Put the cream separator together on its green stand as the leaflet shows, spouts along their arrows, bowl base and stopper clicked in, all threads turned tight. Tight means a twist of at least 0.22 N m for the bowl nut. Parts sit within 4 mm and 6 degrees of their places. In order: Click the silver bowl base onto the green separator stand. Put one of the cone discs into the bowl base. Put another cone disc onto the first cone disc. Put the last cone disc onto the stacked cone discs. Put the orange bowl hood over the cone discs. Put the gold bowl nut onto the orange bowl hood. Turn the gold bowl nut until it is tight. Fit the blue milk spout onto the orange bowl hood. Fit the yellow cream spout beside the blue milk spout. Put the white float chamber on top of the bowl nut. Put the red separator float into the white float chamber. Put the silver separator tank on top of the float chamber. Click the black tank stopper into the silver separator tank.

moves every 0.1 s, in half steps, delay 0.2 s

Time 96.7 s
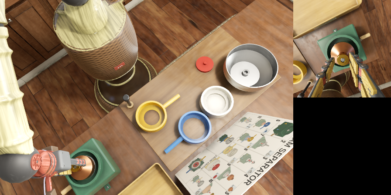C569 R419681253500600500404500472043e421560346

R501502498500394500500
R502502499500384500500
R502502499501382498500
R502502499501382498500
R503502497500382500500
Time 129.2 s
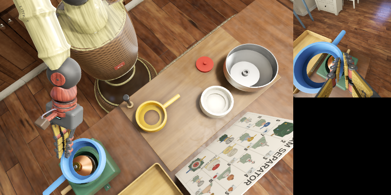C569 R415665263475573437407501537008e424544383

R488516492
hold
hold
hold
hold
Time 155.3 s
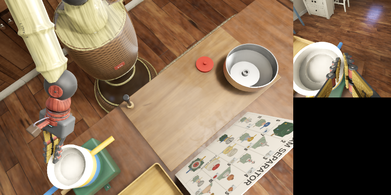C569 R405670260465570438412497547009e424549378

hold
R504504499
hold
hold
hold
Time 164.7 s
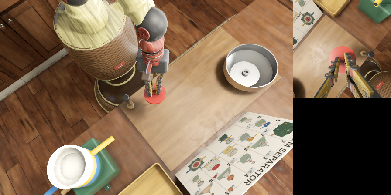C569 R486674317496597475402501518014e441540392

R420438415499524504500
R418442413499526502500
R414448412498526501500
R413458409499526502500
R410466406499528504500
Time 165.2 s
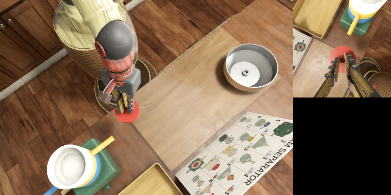C569 R465658296491597477408501539014e433538391

R408478404499528504500
R408490404497528503500
R406502403498528501500
R408512406498528501500
R416520414499526502500
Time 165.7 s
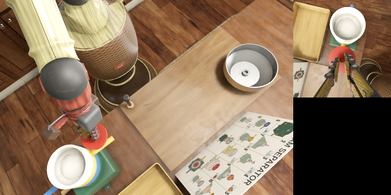C569 R441651273485597480420500559014e430540380

R431524427497522503500
R450520447497516503500
R468516464497510503500
R486508482499506502500
R498506493
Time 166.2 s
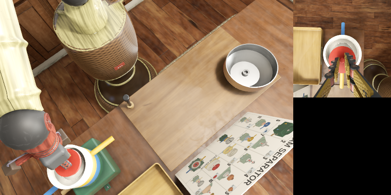C569 R422655255481597483432500573014e426546364

hold
hold
hold
R503514497
R501524496
R501538496
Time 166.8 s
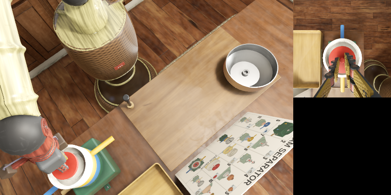C569 R420656253481597483433500575014e426548362

R502542499
R504544501
R504540501
R504532499
R504524499
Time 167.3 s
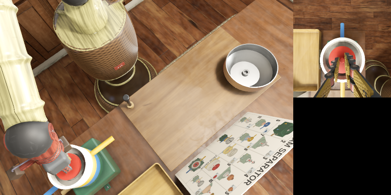C569 R420664253480597483433500575014e426550358

R504518499
R504516501
hold
R504506499
hold
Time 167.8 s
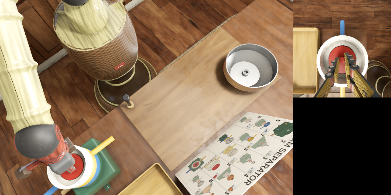C569 R420669253481597483433500575014e426551356

hold
R502502499500500500500
hold
hold
R504502501
R504502501500500500516
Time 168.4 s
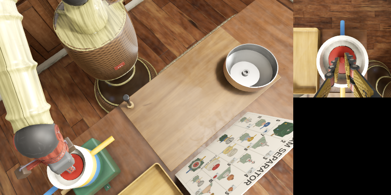C569 R420669253481597483433500575014e426551356

hold
hold
hold
hold
hold
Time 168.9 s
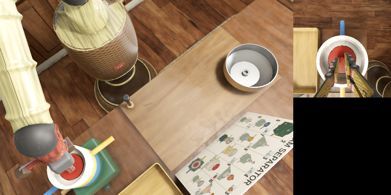C569 R420669253481597482433501575015e426551357

hold
hold
R504504499
R504492499
R506474500
R523454508499494504500
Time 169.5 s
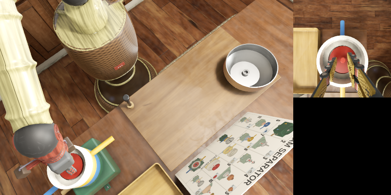C569 R420669253481597483433500575030e426551357

R545444523496488505500
R579460545495478505500
R604488560493472504500
R620516569490466506500
R622526567488466505500
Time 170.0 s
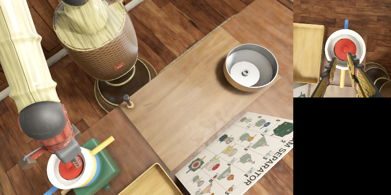C569 R430658259481595477426501567030e428546366

R622530569489466503500
R620532569489466501500
R620534569489464501500
R622534569489464501500
R622532569489466501500
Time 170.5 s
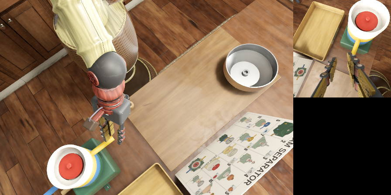C569 R460664277486591462409504542030e435542380

R622534569489466501500
R622534569489466501500
R622534569489464501500
R622532567489464501500
R622534567489464501500
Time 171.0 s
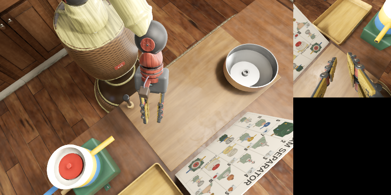C569 R491671295497586449401504513030e443543387

R622536567489466501500
R622536567488466499500
R623538565488466499500
R623540565488464499500
R621542565490464497500
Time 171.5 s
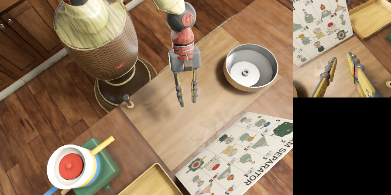C569 R521679313512580441402502483030e454549392

R621544565490464497500
R619546564489466495500
R619550564489466495500
R613548558491468493500
R600544553491472493500
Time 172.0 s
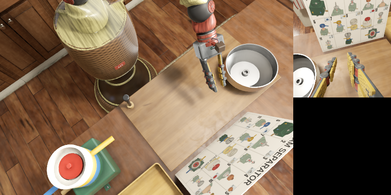C569 R550689331531573439411500455030e469559396

R579534538493478494500
R557526528495484495500
R534514512499490496500
R516506502
hold
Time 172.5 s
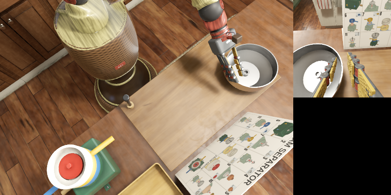C569 R570698343544569442421499438030e479571399

hold
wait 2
R505502497
R505502497
R505502497
hold
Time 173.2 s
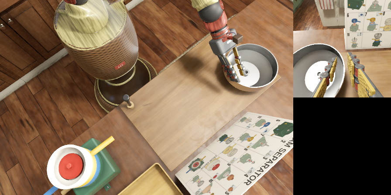C569 R570698343546568443422500437030e479572399

hold
R503516497
R502528494
R500538494499500502500
R501540496
R502542501
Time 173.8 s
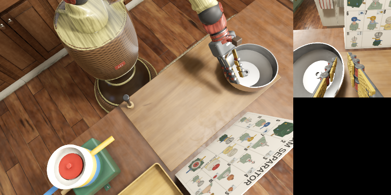C569 R570701342546568443422500437030e480574398

R504540501
R504536501
R504530499
R502520499
hold
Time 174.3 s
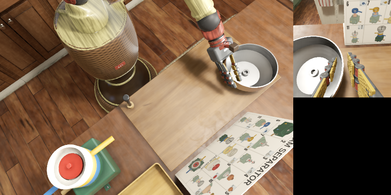C569 R570710342545569443422499437030e483580397

hold
R504504501
hold
R504504499500500500470
hold
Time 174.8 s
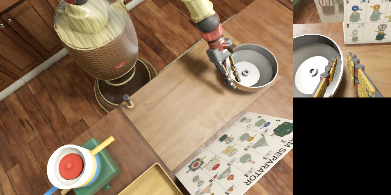C569 R570712342545569443422500437030e484581397

hold
hold
hold
hold
hold
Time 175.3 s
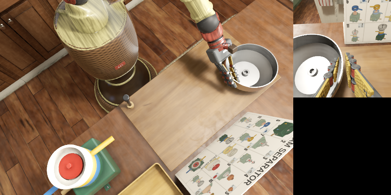C569 R570712342545568443422500437014e484582397

hold
hold
hold
hold
hold
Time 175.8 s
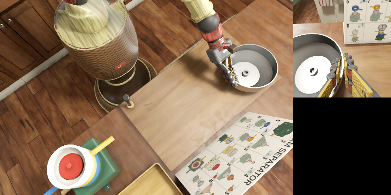C569 R570712342545568443422499437007e484582397

hold
hold
R504502501
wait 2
R504484501
R499464498
R477446485501506498500
R443442472501512498500
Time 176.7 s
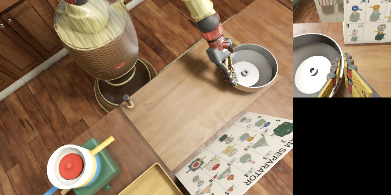C569 R569710342545569443422498437007e484581397

R414444459501518498500
R397444451501522498500
R390448447501524498500
R390450447501526498500
R390452447501526498500
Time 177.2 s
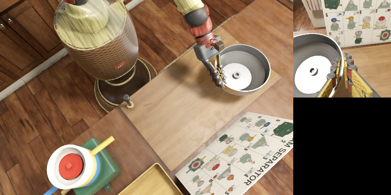C569 R550696333538568438415498447007e471568397

R390450447501526498500
R390450449500524500500
R388448448501526498500
R388450448501526498500
R390448447499526498500
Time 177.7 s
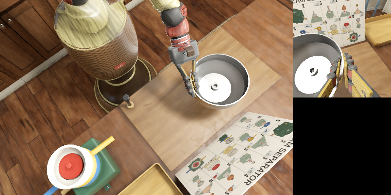C569 R521683320525569431406498465007e453557398

R390448447498524499500
R388448448500526500500
R388448448501526498500
R390446449499526498500
R390448449499524498500
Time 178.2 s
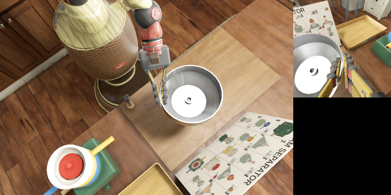C569 R492671307510569428401499485007e437548401

R390446447498524499500
R388448446498526499500
R390448449498526499500
R390448449499526498500
R390446449499526498500
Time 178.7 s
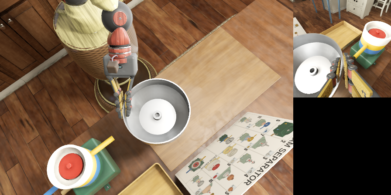C569 R463658294495569427400499505007e425542406

R388446446498526499500
R388446446496524499500
R386450446496524499500
R384456447498526499500
R384466445498526499500
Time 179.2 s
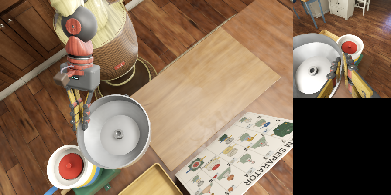C569 R434645281481569430403499525007e421538409

R384478445498526499500
R396496450496522499500
R412512459496520499500
R437522472498514499500
R464522482498508499500
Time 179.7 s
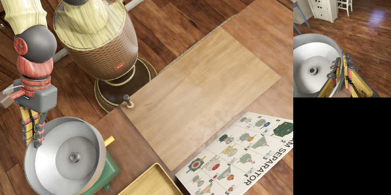C569 R405640268467569435410499544007e420537403

R486514490498504499500
hold
R504502499
hold
R504502499497500497500
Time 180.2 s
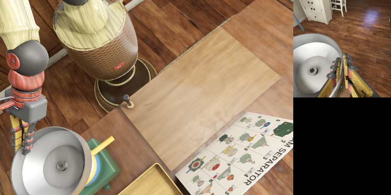C569 R397643265463568437413498549007e420539396

hold
hold
hold
R505512497502500499500
R507522498
